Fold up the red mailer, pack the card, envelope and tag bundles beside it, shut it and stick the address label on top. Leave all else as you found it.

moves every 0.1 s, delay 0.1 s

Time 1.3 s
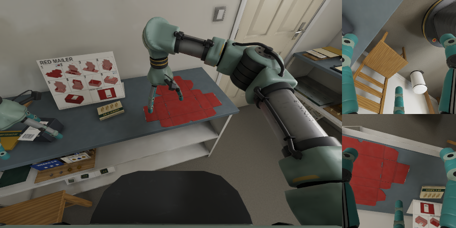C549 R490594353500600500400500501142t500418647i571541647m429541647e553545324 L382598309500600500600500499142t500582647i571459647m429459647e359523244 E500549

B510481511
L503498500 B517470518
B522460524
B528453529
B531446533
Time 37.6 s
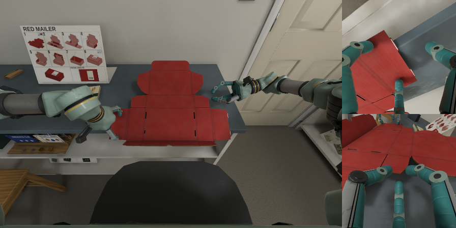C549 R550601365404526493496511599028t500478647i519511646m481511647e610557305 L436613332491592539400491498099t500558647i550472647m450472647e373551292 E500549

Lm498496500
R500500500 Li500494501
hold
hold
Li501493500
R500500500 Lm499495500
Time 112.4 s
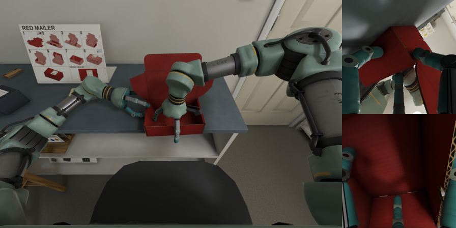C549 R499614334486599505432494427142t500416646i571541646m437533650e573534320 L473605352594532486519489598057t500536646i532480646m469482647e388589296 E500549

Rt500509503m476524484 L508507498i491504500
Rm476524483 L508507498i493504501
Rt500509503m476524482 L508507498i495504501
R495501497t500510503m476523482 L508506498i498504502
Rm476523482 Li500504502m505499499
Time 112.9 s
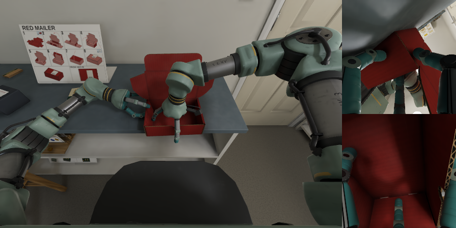C549 R499614335486599505432494427142t500417646i571541646m433538648e573534320 L472607352594532485519490598056t500536646i526481645m464482647e388590296 E500549

Rm476522481 Li502504502m507499499
Rm476521481 Li504503503m509499499
Rm477520481 L509503498i505503503m511499499
Li507503503m512499499
R495501497i500499501 Li508503504m513499499
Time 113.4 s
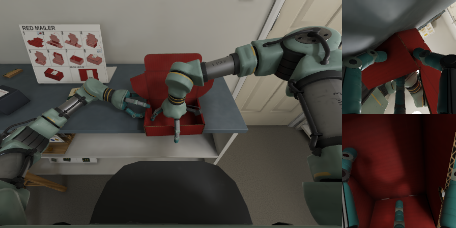C549 R499614335487599506432495427142t500417646i571541646m430541647e573534320 L472607352594531485519490598056t500536646i525482645m463482647e388590296 E500549

R497501497498499503500t500510504 L505502499501502499500i510503504m513499499
R499501497498501502500 L501500500501504499500i511504504m514499498
R500502497498502501500m477519481 L499497501501504499500i511503504m514499498
R501503497497502500500m477518482 L499494501501503499500i511503503m514499498
R500503497496502499500t500506502i499498500 L499491500m514499497
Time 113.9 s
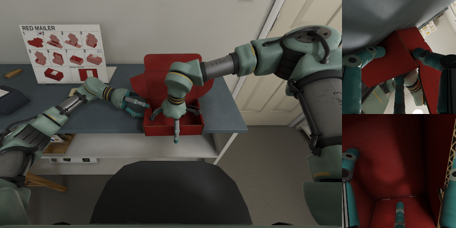C549 R499614335488599506430496429142t500421648i572542647m427545645e572533321 L471606352593531482522490597058t500536646i534483648m466482647e389589298 E500549

R499504497496501498500i499497500m481514485 L499489500i503501500
R496504497t500502500m484511486 L501491499i500502499
R494504498497500501500t500501500m487510488 L504493499i497503499m507499498
R493503498498500503500t500498500m490508491 L507496498500501499500i493504499m504499499
R491503498498499504500t500498499m492507493 L509497499i493498498m502502499
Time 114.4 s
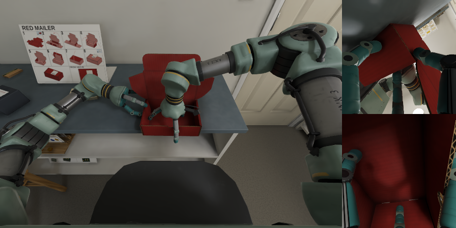C549 R499614334491600505428497430142t500423648i571539647m421548641e569533321 L471603353593531482523489597060t500537646i544483648m476481645e389587298 E500549

R490503498499498505500t500497499i500501500m493506494 L510498499t500496499i487499497m502505499
R489502499499498506500t500498499m493505495 L511498498t500492498i482502496m505508498
R488501499500497506500t500499500m493506495 L511498498t500489498i477506496m510509497
R488501499500497506500i500501500m493507495 L512497497t500491498m509506497
Rm491508494 Lt500493498i479507497m506502498
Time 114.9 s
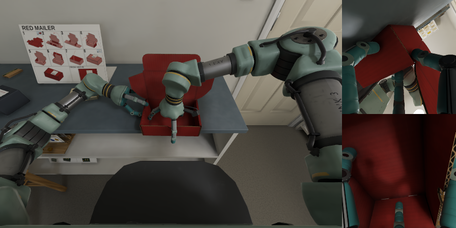C549 R496613334485599506429493430142t500416646i571541646m429541646e571534321 L472604353593532481524489597054t500532646i544480646m479488644e390587299 E500549

Rt500503501 Lt500496499i482507498m503499499
L511497496t500498500i484504499m501500500
Rt500505502 Lt500499500i486503500m498499501
Rm486513491 Lt500501500i487502500m497499501
Rt500506502 Li488502500
Ri499500501m485514491 Lt500501500i489501500m497499501
Rt500506502m485514490 Lt500499500i487503500m499500500
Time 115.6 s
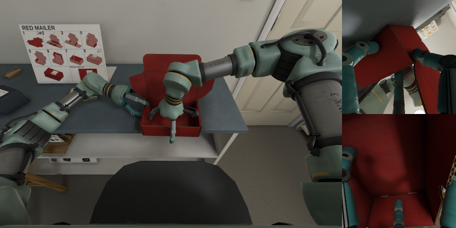C549 R495613334483598506429492430142t500416646i572542646m431538648e572535321 L472603353592533481524489596058t500534646i545479646m476486645e390586299 E500549

Rt500506503m485515490 L509498496t500497499i483504499m503502499
R495503498499500500500m484515489 L505501498499502497500t500496499i482505499m505503498
R494503498499502500500t500506502i498498501 L501503499499504497500m504502499
R494503497499504500500i497498501m484515488 L497505501499506497500i483505500
R495503497498505500500t500506502m483515488 L496507501499506498500t500498500i486504500m501499500
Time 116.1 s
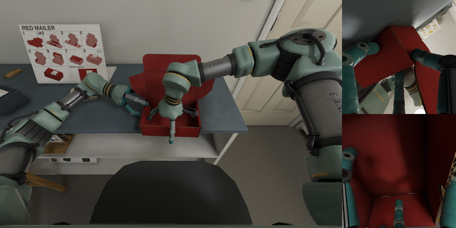C549 R495613334484598507428493431142t500417647i572542646m431540648e571535321 L472604353592532478526489596054t500533646i543479646m478488645e391586300 E500549

L497508501t500499500i490503500m501498500
R497502498m483514488 L499509500t500501500i495502500m502497499
Rm483513488 L500510499i498501500m503497499
L501511498t500501500
Rt500503501i500498501m483512489 Li500500501m504498500
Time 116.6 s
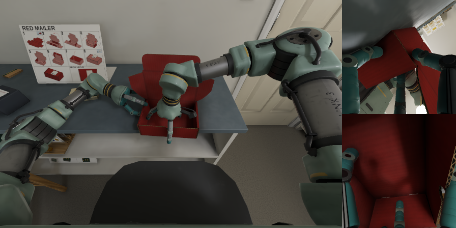C549 R494613334486599507425494434142t500419647i570541647m430542646e569534321 L470606354591531474530489595054t500534646i533480646m469488646e393586303 E500549

Lt500503501i499502501m499495500
Rt500502501i500498500 Li500502501m499495500
Ri500498500m483511489 Lm501494500
Li504501501
Rt500502500 Li505501501m505494499
Rt500501500i501499500 Li506501501m506494499
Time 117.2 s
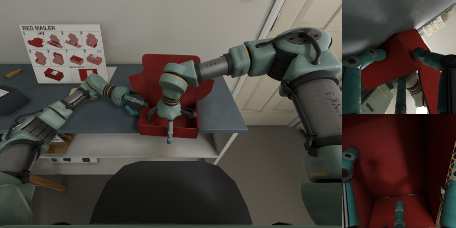C549 R494613334486599507425494435142t500419647i571540647m429542646e569534321 L470607354591532474530490595057t500536647i528481646m463485647e393586303 E500549

Li507501501m507494499
R499502499 L504504498m508494499
R500502498499500501500m483511489 L503500499500502498500i508501502m509493499
R502502497498501499500 L501496501500503498500i509502502m510493499
R504503497498501497500i501500500 L500492503500504498500m510493499
R505503496497501495500m485510490 L498489504501504499500m511493499
R506505497496499491500 L497487504501503499500i505503501
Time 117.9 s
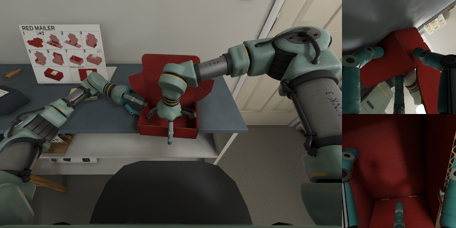C549 R495614333488599507424495435142t500419647i572541646m424544644e568534321 L470606355591531471533490594060t500537647i535481648m467480647e395585304 E500549

R507506497495497489500i499500501m491506494 L497486503i501503500
R506506498496497491500m496503497 L498489501i498502499m506498499
R504504498497498494500m500501499 L499492500i495499499m499503500
R503503499i498499500m503499501 Li495498499m494505501
Ri498498500m505498503 Li496498499m493505501
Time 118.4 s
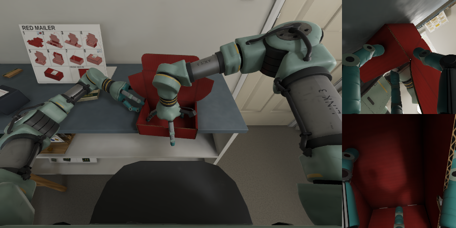C549 R497615332500600503425502433142t500419647i572542647m418548640e563532322 L469602356590530470535489593057t500537647i534482647m473479646e396582306 E500549

Rt500499500i498498500m509495505
Rt500499500m509494505 Lm498501500
Rm507495504
hold
Rt500499500m503498502 L502499499
Ri500501500m503497502
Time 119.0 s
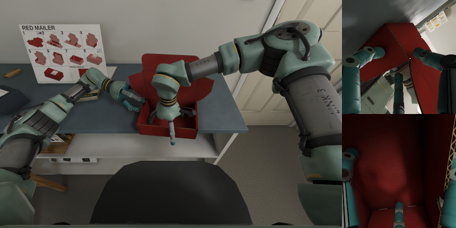C549 R497615332500600503425502433142t500419647i570540647m427543645e562532321 L469602356590530470535489593057t500537647i532482646m469481647e396582306 E500549

Ri501501500m504497502
Rm504497502
Rt500499499
Ri500500501m504497503
hold
Rm505497503
Rt500499500i498499501m505497502 L494497499t500495500i496502500m504503500
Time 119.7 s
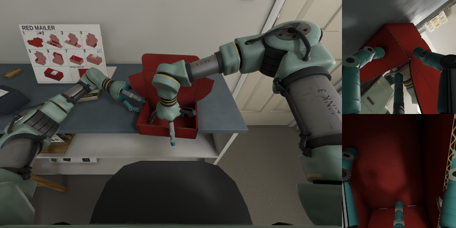C549 R497615332500600503425501433142t500418646i573542646m427542647e563532321 L469602356590530470535489593057t500537647i532482646m469481647e396582306 E500549

Rm505497502 L481495501
L471495499503500502500t500495500i496502500m504503500
Ri498499500m505497501 L468497494506500504500t500495500i496502500m504503500
L473502486511500508500t500495500i496502500m504503500
L480508477516499511500t500495500i496502500m504502500
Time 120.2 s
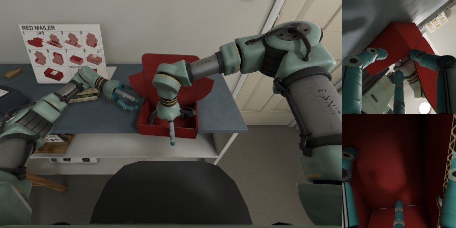C549 R497615332499600503425501433142t500417646i570541647m429541646e563532321 L460601355589535471535486593042t500528647i526485646m475486647e391579303 E500549

Rt500501500m505497502 L487512473518499512500t500495500i496503500m505502500
L492514471518499512500t500495500i496503500m505502500
L497512474515499510500t500495500i496503500m504503500
L501511478512500508500t500495500i496502500m504503500
Rm504498502 L506508483508500505500t500495500i496502500m504503500
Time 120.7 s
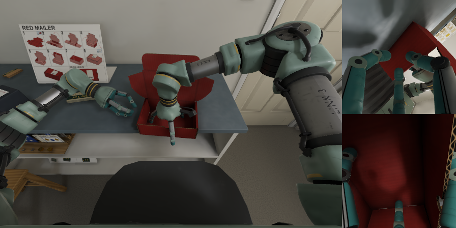C549 R497615332499600503425501433142t500417646i570540647m429541646e563532322 L456607346583553482537471588028t500521647i520488646m481489647e379579292 E500549

L510506487t500495500i496502500m505502500
Rt500501501i501500500 L513505490502500501500t500495500i496502500m505502500
L514504492t500495500i496502500m505503500
Ri501501500 L513503493t500495500i496502500m505503500
Rt500502500 Lt500495500i496503500m505503500
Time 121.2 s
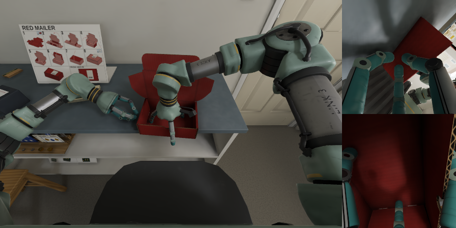C549 R497615332499600503425501433142t500417647i571541646m429541646e563532322 L460610342582555484538468587013t500513647i515491647m488493647e378581290 E500549

R500501499499501501500m504498502 Lt500495500i496503500m505503500
R497500499499504502500 Lt500495500i496503500m505503500
R494500499500507503500 L503499499t500495500i495502500m505503500
R492499499500509503500t500502501i499499500 L506499499t500496500i495502500m505503500
R493499499500508503500 L508500499i495502500m504503499
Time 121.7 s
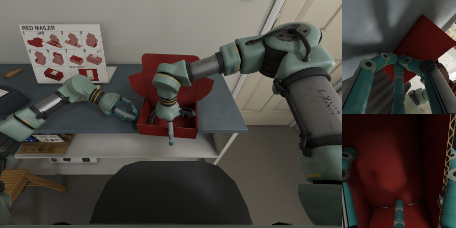C549 R495615333497600503422500438142t500417646i571541647m433540648e563533322 L461610342582555484538468587001t500507647i509495647m493495648e378581290 E500549

R495499499t500503502m500499501 L510500498i495503499
Rt500504502m499499500 L509499498t500495498i497502498m506504497
Rm497501499 L507499498t500494497i495503497m507505496
Rt500505502m497501498 Li496503497
Rt500506502m497502498 Lt500491496i491506495m511507493
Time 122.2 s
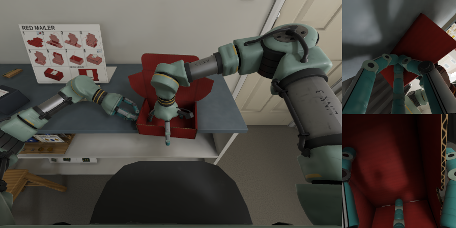C549 R494615333496600503419499441142t500416646i571541646m431540648e562533322 L463610341582555484538468587000t500506647i508495647m494495648e379582290 E500549

Lt500482489i480512485m522514483
Lt500475483i471517476m531519473
Rt500506502 Li473516476m530519473
Lt500476483i472517475m531520472
R500500499 Li472517476
R498500499 L503499499
R496500499500500502500 L504499499
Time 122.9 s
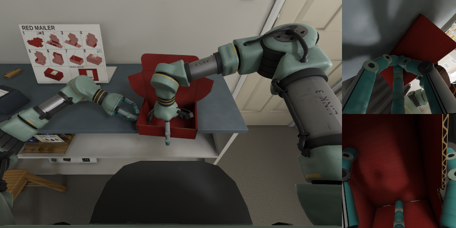C549 R494615333497600503419499441142t500417646i571541646m429541646e562533322 L464611341582555484538468587000t500504647i506496646m495495647e379582290 E500549

R494499499t500505502 L506499499
R493499500 L507499498
R493499500500499503500t500506502 L508499498m530520472
R493499500500499504500t500505502 L508500498
R493499500501498505500 L509500498
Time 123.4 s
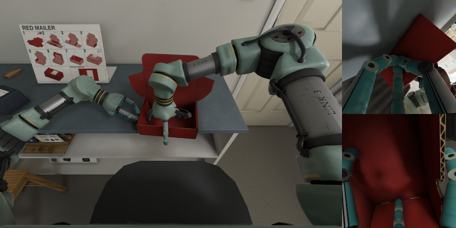C549 R492614333495600504419498442142t500419647i571541646m434537648e561533322 L465611341582555485538468587000t500504646i506495646m496495647e379582291 E500549

R493499500501498505500m494505497 L510500498
R492499500501498505500m492508496 L510500498
R492499500m489511495 L510500498
Rm487512494
R495499499500498503500m486512493
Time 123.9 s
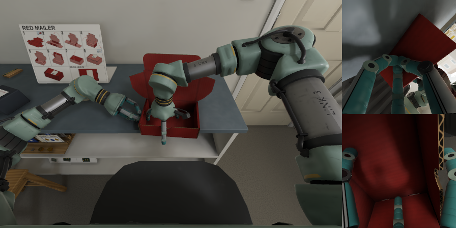C549 R490614333492600506419497442141t500418647i571541646m438534650e562534322 L466611341582555485538468587000t500503646i506495646m496494647e380583291 E500549

Rm484514492
Rm482516491
Rm480517490
Rm479519488
Rm477520486
Rm476521485
R496500499499498502500m475522483
R496501499498498500500m473523482
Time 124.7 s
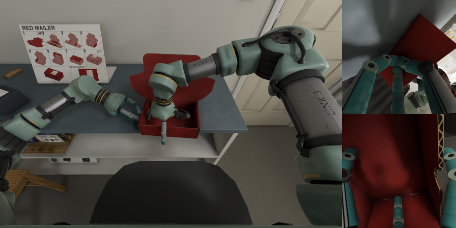C549 R490614333492599506419497442141t500418647i571541646m437534651e562534322 L466611341582555485538468587000t500503646i506495646m496494647e380583291 E500549

R496502498497499498500m472524480
R496503498496499497500m471525479
R496503497496499497500m470525478 L505500498
R498504498496499498500m470525478 L500498498500499500500
R500504498m470526477 L496494496500497501500
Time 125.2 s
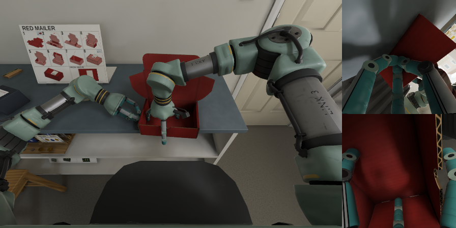C549 R491614333496600503418498442142t500421648i571541646m433537648e559534322 L465611342582556485538468587000t500503646i506495646m496494647e379582291 E500549

R502504498497499501500t500502501 L493487494498494503500
R503504497t500501500m472524477 L493479492497492506500
L493473491495490510500
Rt500500501m479518481 L496470491495489512500
Rt500500501m483515484 L499470491495490511500
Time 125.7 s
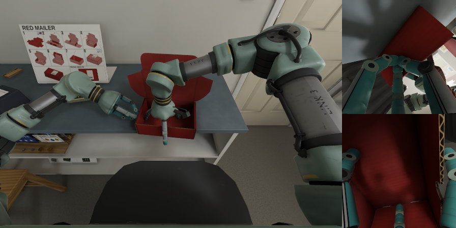C549 R492615333498600502418500442142t500421648i571541646m421548642e559533322 L462604339578562491531475592000t500504646i506496646m496495647e375577289 E500549

Rm485513486 L504471493496492508500
Rt500500499m487512488 L509472495498495505500
Rt500499499m488510490 L515476496
Rm491508492 L518481498
Rt500499500m495505495 L520489497
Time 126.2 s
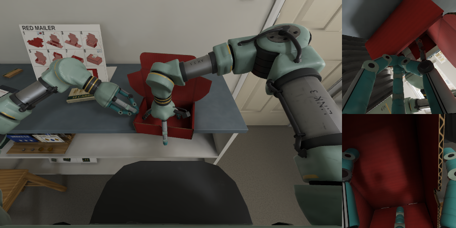C549 R492615333498600502419499442142t500420647i571541646m417551640e559533322 L465595338573568494526480595000t500504646i506496646m496495647e375571291 E500549

Rt500499500m498503497 L519495498
Rm500502499 L516501498t500481488i477514482m525516479
Rm501501500 L511504499t500488492i485509489m517512487
Rm503499502 L506507499t500495496i493504495m509507493
Rm505498503 L503508499t500498498i498501498m504504497
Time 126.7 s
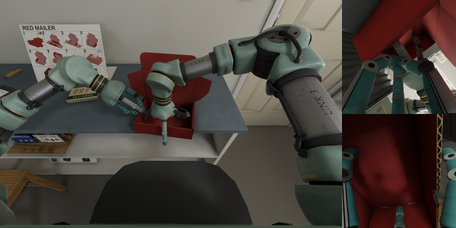C549 R491615333497600502419499442142t500418647i571541646m419549641e559534322 L471595337573568494526480594000t500505646i507496646m495495647e378572294 E500549

Rm506496504 L501508499m505503497
Rm507494504 L501508499t500497498m505503497
Rm506494503 L501509499
Rm504495502 L502511500i498500499
L502512500
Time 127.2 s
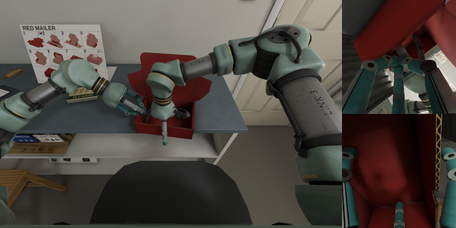C549 R491615333497600502419498442142t500417646i571541646m428543645e559534323 L471596337573568495526480594000t500507646i505496645m493496648e378573294 E500549

Rm501499501 L502511500499500500500t500496498m506502497
Lt500497498i501500500
Li503500500
Rt500502501 Lm507502496
Li505499501
Li506499502
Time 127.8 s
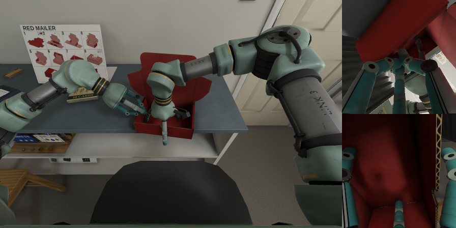C549 R491615333497600502419498442142t500417646i571541646m429541646e560534323 L470597338573568494526480595000t500508646i500497642m489496648e378573294 E500549

Rt500503501
Lt500497498
R501502501 L503504499500501499500i507499502m507502497
R499502501499502503500 L501497502500504499500
R497501501499503503500 L498491504500506499500
R495501501500504504500 L493489505
R495501501 L491491504
R496501500500502503500 L492496501
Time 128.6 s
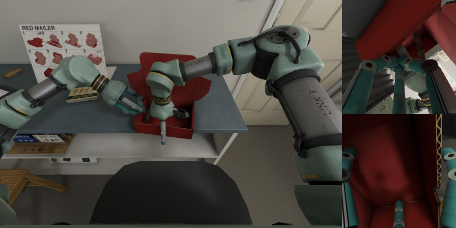C549 R490615333496600503416498445142t500416646i571541646m429541646e559534322 L469595339573568490531480593000t500507646i506495644m492497647e379572295 E500549

Rt500504501 L496503500500501500500
Rt500505502 L499508499t500502500i505499502m500499500
Rt500506502 L500511499
L501511499t500502501i503500502
Rt500507502 L501511499m501500500
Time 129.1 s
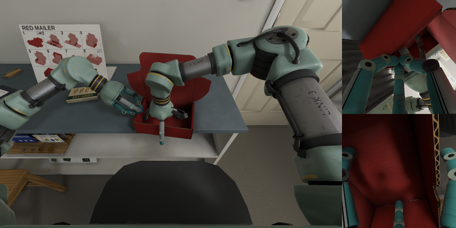C549 R489615333495600503416498446142t500416646i571541646m429541646e559534322 L467597339573568490531480593001t500509646i506495644m492496647e378572294 E500549

Li505499504
Rt500507503 Lt500498500i506499504
Rt500507503 L503506499t500503500i507498505m501499499
Rt500508503 Li506498505
Rt500508503 Lt500502500
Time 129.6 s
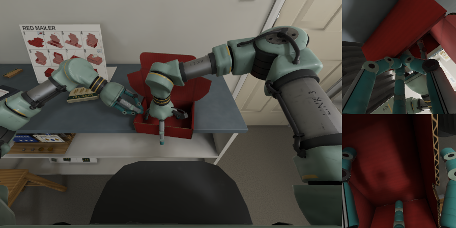C549 R490615334495600503416498446142t500417646i571541646m429541646e559534323 L467598339573568490531480593002t500512647i500497642m489496648e378573294 E500549

Lt500501500i507499505m502499499
Rt500508503 Lt500500499i510497504m503499498
Rt500508503 Lt500492495i501502498m514506491
R502502499499498501500t500508503 L502500500t500493496i502501499m513505492
R505503499499496500500 L500491502t500506500i514494505m500497498
R508503500499493498500t500508503 L493483504t500522502i528485507m483487501
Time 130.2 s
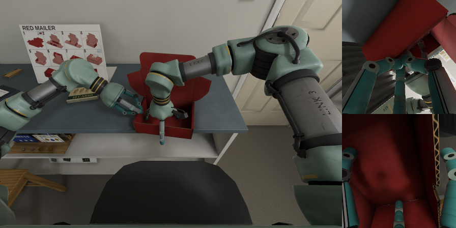C549 R490615334496600503416498445142t500418647i571541646m429541646e559534323 L467598339573568490531481593001t500512645i500498640m489496646e378573294 E500549

R511504500498492497500 L481478505t500526502i533482506m476484501
R511505500498492497500 L470477505t500520501i532483504
Rt500502500 L463479505499498501500i522489501m489494500
R506504502498496500500t500500499 L463482503498495502500i507497500
R504504508499496501500t500498499 L467486500496490504500i499501500m500500499
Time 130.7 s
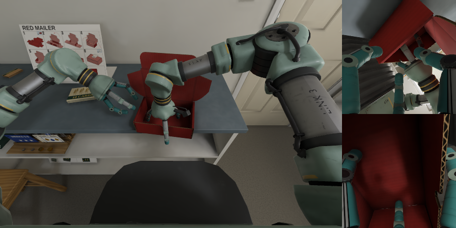C549 R493615334501600503421503439142t500424648i571541646m428541646e558532322 L457591341573568490530481594064t500538647i538479647m466480647e375567291 E500549

R504503514499495502500t500497499 L472490498494486506500i496502500
R504503518499493502500t500496499 L477493496492482508500
R504503519498493501500t500496499m501499501 L480495495491480509500
R503503519498493501500t500496499m501499501 L482496494491479510500i499501500m501500500
R503503519499493501500t500496499 L482497494491478510500t500499500
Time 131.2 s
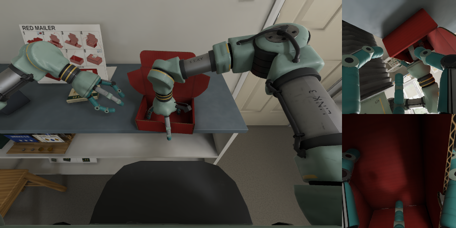C549 R494615340500600503426502433142t500420647i571541646m429542647e558533322 L446588341567575499509493599061t500538647i534481647m467481646e369563285 E500549

R503503520499493501500 L482497494491478510500
R504500517499493500500 L482497494491478510500i499500500
R504494510t500499500i500500501m500499500 L483497494491478509500
R504484502 L483497494491478509500
R504473497i499500501 L483496494491478509500
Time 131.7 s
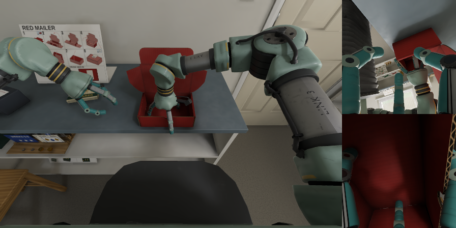C549 R494614345500600502431501428142t500418647i572541647m429541647e558533322 L439588339555583508480504598060t500538647i533481647m467481646e366559280 E500549

R503458494 L482496493491478510500
R504445492m500501500 L482496493491478510500
R508437491 L483496495490478510500
R517438488 L483497498490478510500
R529446483 L483497501490479510500
